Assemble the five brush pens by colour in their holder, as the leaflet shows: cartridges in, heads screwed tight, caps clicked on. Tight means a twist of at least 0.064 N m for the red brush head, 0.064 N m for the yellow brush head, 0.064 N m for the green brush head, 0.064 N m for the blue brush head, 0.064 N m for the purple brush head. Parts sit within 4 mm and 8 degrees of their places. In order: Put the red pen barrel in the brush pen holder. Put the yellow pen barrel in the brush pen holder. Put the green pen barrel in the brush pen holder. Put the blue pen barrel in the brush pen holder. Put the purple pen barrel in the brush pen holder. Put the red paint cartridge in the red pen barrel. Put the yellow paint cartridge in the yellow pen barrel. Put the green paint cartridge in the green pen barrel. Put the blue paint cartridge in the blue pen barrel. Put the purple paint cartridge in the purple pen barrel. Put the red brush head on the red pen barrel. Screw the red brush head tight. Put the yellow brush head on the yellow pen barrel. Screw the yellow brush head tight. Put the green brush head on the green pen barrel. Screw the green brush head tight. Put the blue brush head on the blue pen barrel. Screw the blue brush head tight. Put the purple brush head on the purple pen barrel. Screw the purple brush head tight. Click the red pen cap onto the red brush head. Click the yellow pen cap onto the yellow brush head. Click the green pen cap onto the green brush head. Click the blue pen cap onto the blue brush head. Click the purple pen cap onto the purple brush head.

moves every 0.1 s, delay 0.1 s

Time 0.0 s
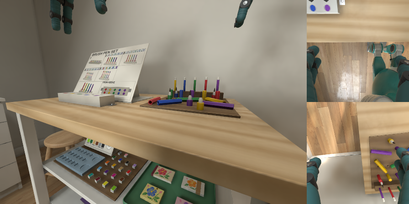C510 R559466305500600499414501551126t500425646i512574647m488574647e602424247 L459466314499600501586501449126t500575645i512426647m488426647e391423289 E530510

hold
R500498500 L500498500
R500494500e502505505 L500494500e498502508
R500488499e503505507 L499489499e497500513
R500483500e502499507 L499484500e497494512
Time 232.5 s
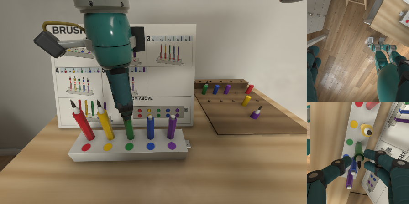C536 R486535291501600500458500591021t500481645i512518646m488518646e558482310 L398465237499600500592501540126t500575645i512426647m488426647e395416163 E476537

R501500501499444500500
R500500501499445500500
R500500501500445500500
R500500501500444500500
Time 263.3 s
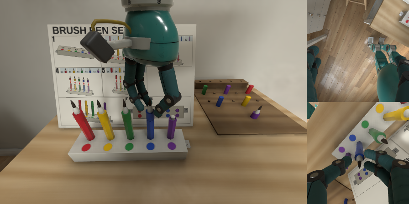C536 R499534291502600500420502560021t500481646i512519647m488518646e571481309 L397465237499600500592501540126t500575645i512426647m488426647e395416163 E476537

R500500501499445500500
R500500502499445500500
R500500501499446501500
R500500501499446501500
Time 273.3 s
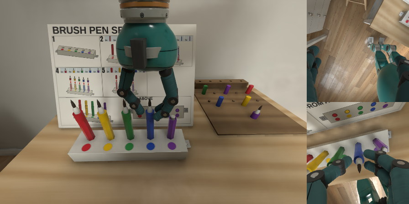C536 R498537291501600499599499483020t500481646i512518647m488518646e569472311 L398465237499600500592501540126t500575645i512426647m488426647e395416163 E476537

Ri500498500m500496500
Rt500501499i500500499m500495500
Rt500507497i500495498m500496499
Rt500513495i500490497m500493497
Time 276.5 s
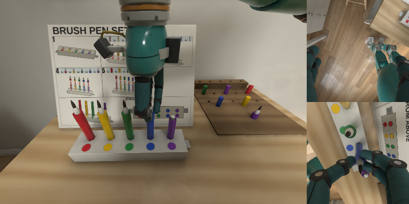C536 R498538291502600499531500595008t500488645i512512646m488513646e570489308 L398465237499600500592501540126t500575645i512426647m488426647e395415163 E476537

R500501501501546500500
R500501500500533500500
R500501500500516500500
hold
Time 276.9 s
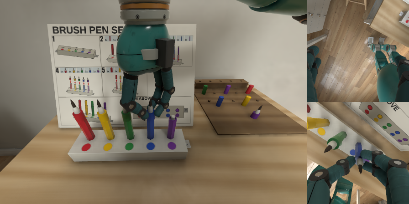C536 R498537291501600499578500563008t500488645i512512646m488513646e570489308 L398465237499600500592501540126t500575645i512426647m488426647e395416163 E476537

hold
Rt500512495i500491497m500491497
R500500500t500504498i500497499m500497499
R500499500t500499500i500501500m500501500
R501499500500497500500t500498500i500502500m500502500
R501496500500483500500t500497500i500503500m500503500
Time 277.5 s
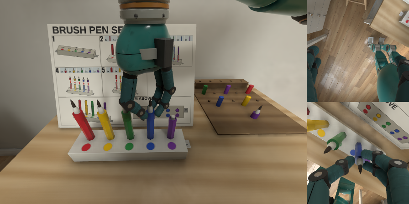C536 R498537291501600499578499562012t500486646i512514646m488515646e569489308 L398465237499600500592501540126t500575645i512426647m488426647e395416163 E476537

R501494500499466500500t500497500i500504500m500504500
R500494500499454500500t500497500
R501496499499448500500t500497500m500501500e501487503
R501498500500445500500
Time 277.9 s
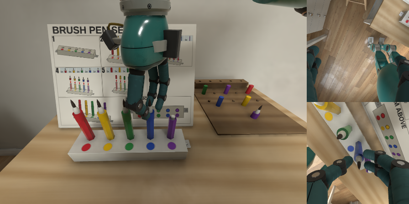C536 R499535291502600499536500593019t500482646i512517646m488519646e570486308 L398465237499600500592501540126t500575645i512426647m488426647e395416163 E476537

R501499500499445500500
R501500500499444501500
R501500501499444501500
R501500501499444500500
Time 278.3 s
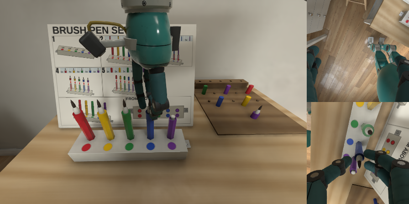C536 R499535291501600499456501590020t500481646i512518646m488518646e570482309 L398465237499600500592501540126t500575645i512426647m488426647e395416163 E476537

R500500501499444500500
R500500501499444500500
R501500501500444500500
R501500501500444501500
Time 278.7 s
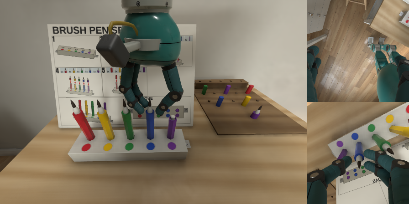C536 R499535291502600499408502538020t500481646i512518646m488518646e571480310 L398465237499600500592501540126t500575645i512426647m488426647e395416163 E476537

R500500501499444501500
R499500501499445500500e499491501
R499500501499444500500
R499500501499444500500
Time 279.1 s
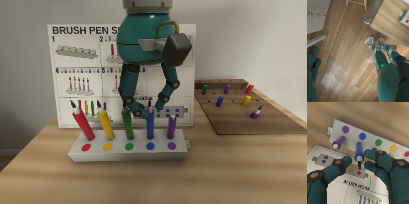C536 R499535292502600499414501449020t500481646i512518646m488518646e571477310 L398465237499600500592501540126t500575645i512426647m488426647e395416163 E476537

R499500501499444500500
R499500501500444501500
R499500500500444501500
R499500500500445500500
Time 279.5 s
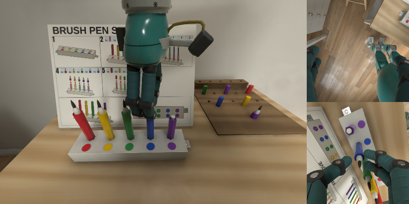C536 R499535292501600499480500402020t500481646i512518646m488518646e571475310 L398465237499600500592501540126t500575645i512426647m488426647e395415163 E476537

R499500500499444500500
R499502499499444500500
R499503499500446500500
R499505499500450500500
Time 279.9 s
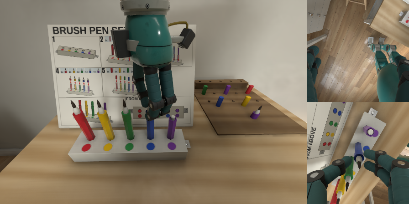C536 R499535292502600499550498413020t500481646i512518646m488518646e570474311 L398465237499600500592501540126t500575645i512426647m488426647e395416163 E476537

R499507500499457500500
R500505500499475500500
hold
R500500499500499500500
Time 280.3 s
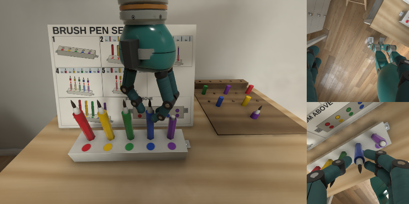C536 R498537292502600499590498457020t500481646i512518646m488518646e569474311 L398465237499600500592501540126t500575645i512426647m488426647e395416163 E476537

R500500500
hold
Rt500505500i500496500m500496500
Rt500506500i500495500
Rt500506500m500496500
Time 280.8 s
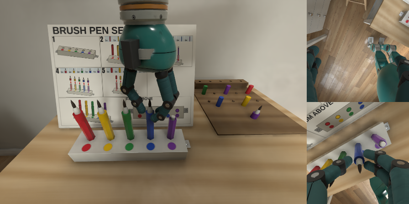C536 R498537292502600499590498457016t500483646i512516647m488517646e569474311 L398465237499600500592501540126t500575645i512426647m488426647e395416163 E476537

Rt500506500i500495500m500495500
Rt500502499i500499500m500499500
Rt500507497i500495498m500495498
Rt500513494i500490496m500491496
Rt500516492i500488495m500488495
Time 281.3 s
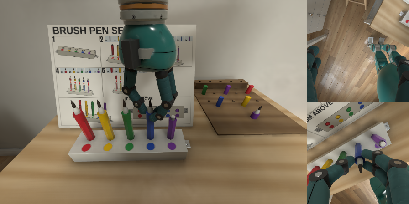C536 R498537292502600499590498457011t500486646i512514647m488515647e569474311 L398465237499600500592501540126t500575645i512426647m488426647e395416163 E476537

R500500500500502500500
R500501500500516500500t500516493i500488495m500487495e501498501
R500501500501532500500t500515493
R501501500501544500500
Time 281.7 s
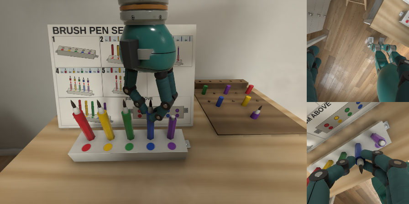C536 R498538292502600499586498448008t500488645i512513646m488514646e569473311 L398465237499600500592501540126t500575645i512426647m488426647e395416163 E476537

R501501501501550500500
R501501501501552500500
R501501501501553500500
R501501500500553500500
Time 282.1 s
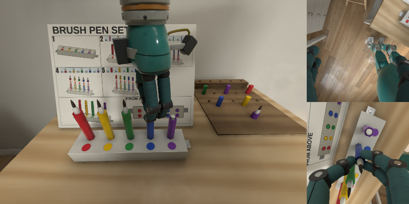C536 R499537292502600500532499405008t500488645i512513646m488514646e570475310 L398465237499600500592501540126t500575645i512426647m488426647e395416163 E476537

R501501500500553500500
R501501500501553499500
R501501499501554499500
R501501499501553500500
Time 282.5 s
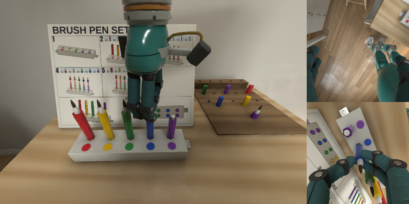C536 R499537292502600499456500410008t500488645i512513646m488514646e571478310 L398465237499600500592501540126t500575645i512426647m488426647e395416163 E476537

R501501499501553500500
R500501499500553500500e500503499
R500501499500553500500
R500500500501553499500
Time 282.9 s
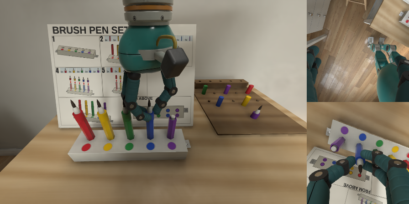C536 R499538292501600500409501459008t500488645i512512646m488514646e571480310 L398465237499600500592501540126t500575645i512426647m488426647e395416163 E476537

R500501499501552499500
R499501499501547500500
R500500500500540500500
R500500500500524500500
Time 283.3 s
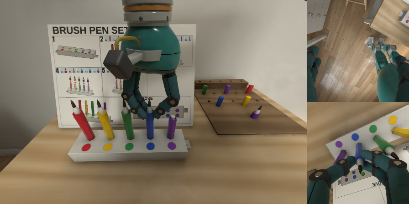C536 R499538291502600500409502541008t500488645i512512646m488514646e571483309 L398465237499600500592501540126t500575645i512426647m488426647e395416163 E476537

R500500501500509500500
Ri500492497m500486494
hold
R500501501500502500500
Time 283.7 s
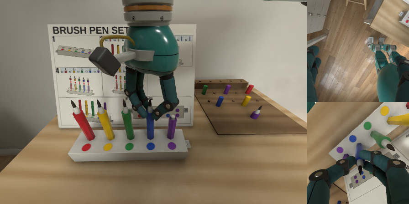C536 R499538291501600499420502560007t500488645i512510645m488514646e571484309 L398465237499600500592501540126t500575645i512426647m488426647e395416163 E476537

R500501501500512500500
R500500501500523499500
R500500501501529499500
R500500501501528500500
